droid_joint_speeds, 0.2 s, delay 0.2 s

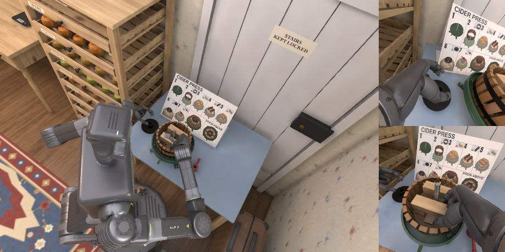R joints 62 5 -82 105 48 -59 62, 296 214 144, -34 33 -88, 71 70 -1, 26, tips 15 18 125, 15 75 125, 6 43 74, -10 41 64, -22 40 58. L joints -61 4 45 130 84 -23 19, 177 428 85, 71 -40 -57, -49 -87 0, 57, tips 14 -11 125, 24 -83 126, 6 -83 126, -10 -41 66, -22 -39 59. Torso joints 297. Base. Camera 124 -355 1225, 21 51 -83, 97 -19 13

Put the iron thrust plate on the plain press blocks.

[0.16, -0.01, 0.17, 0.13, 0.11, -0.24, 0.14, 0.73, 0.000, 0.000, 0.000, 0.000, 0.000, 0.000, 0.000, 0.000, 0.000, 0.000, -0.005, 0.003, 0.003, -0.006, 0.006, 0.07, -0.03, -0.09, -0.14, 0.16, 0.04, -0.28, 0.49, 0.005, -0.048, -0.005, 0.000, 0.018, -0.005, 0.000, 0.026, -0.005, 0.000, 0.000, -0.005, 0.000, 0.000, 0.000, 0.000, 0.000, 0.000, 0.00]
